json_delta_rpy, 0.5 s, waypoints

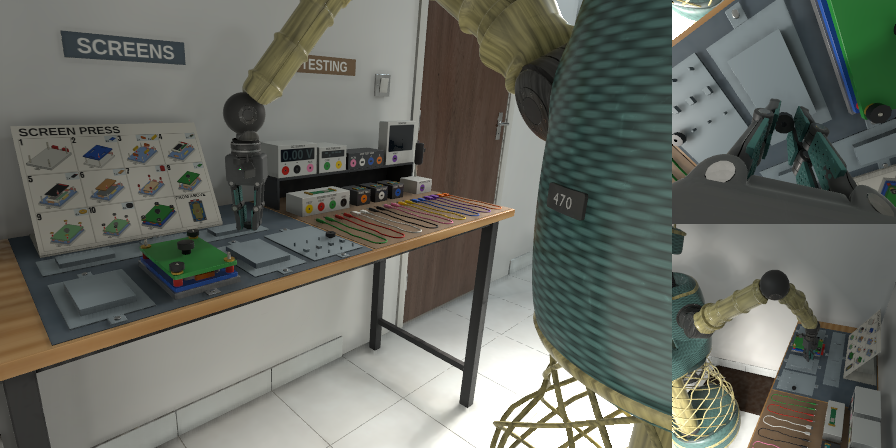R 580 -532 74, -1 -1 -100, 99 -16 -1, 21. Base. Camera 487 412 349, -10 -95 -29, -99 10 3

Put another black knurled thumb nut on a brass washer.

{"arm": {"position": {"x": 126.4, "y": 57.6, "z": 10.0}, "rotation": {"roll": 0.1, "pitch": -0.4, "yaw": 36.6}, "grip": 0.00}, "base": {"forward": 0.8, "left": 0.0, "turn_left": 0.0}}
